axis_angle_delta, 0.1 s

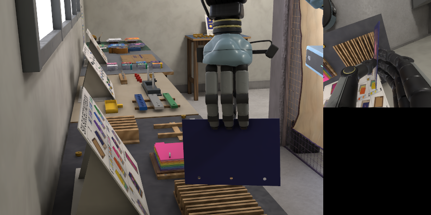R 513 726 272, -3 20 -98, 13 97 20, 0, tips 0 -11 175, 30 9 178, 0 9 177, -30 9 177. Camera 561 1594 526, 11 -96 -26, -99 -10 -2

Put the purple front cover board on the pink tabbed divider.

position: 1.0 -4.6 0.2; rotation: 0.34 0.32 -0.89 19.0; thumb: 0.0 1.8 -0.9; index: 0.0 -1.0 -0.4; middle: 0.0 -1.0 -0.4; ring: 0.0 -1.0 -0.4
